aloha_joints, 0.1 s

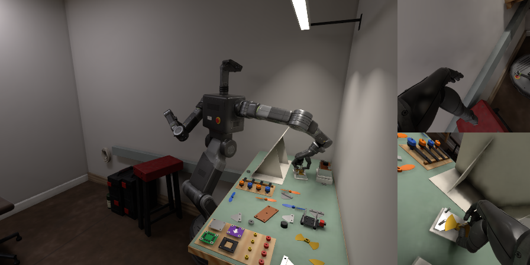R joints 70 86 -101 89 120 -83 -132, 238 -475 896, 0 1 -100, -58 81 1, 11, tips 17 28 106, 18 65 108, 6 43 72, -10 40 64, -21 39 59. L joints -47 -3 102 115 89 -103 -68, -100 491 954, 0 0 -100, -100 0 0, 96, tips 15 12 123, 21 -106 124, 4 -106 125, -13 -107 122, -28 -104 102. Torso joints 380. Base. Camera -978 -1172 1463, 52 81 -25, 84 -54 0
[-0.820, -0.050, 1.777, 2.008, 1.560, -1.798, -1.194, 1.00, 0.015, 0.012, 0.123, 0.021, -0.106, 0.124, 0.004, -0.106, 0.125, -0.013, -0.107, 0.122, -0.028, -0.104, 0.102, 1.230, 1.494, -1.758, 1.549, 2.101, -1.446, -2.310, 0.11, 0.017, 0.028, 0.106, 0.018, 0.065, 0.108, 0.006, 0.043, 0.072, -0.010, 0.040, 0.064, -0.021, 0.039, 0.059, 0.380, 0.000, 0.000, 0.000]

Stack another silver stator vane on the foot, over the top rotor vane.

[-0.820, -0.051, 1.777, 2.009, 1.560, -1.798, -1.194, 1.00, 0.015, 0.012, 0.123, 0.021, -0.106, 0.124, 0.004, -0.106, 0.125, -0.013, -0.107, 0.122, -0.028, -0.104, 0.102, 1.280, 1.543, -1.699, 1.603, 2.092, -1.539, -2.251, 0.11, 0.017, 0.029, 0.106, 0.018, 0.065, 0.108, 0.006, 0.043, 0.073, -0.010, 0.040, 0.065, -0.021, 0.039, 0.059, 0.380, 0.000, 0.000, 0.000]
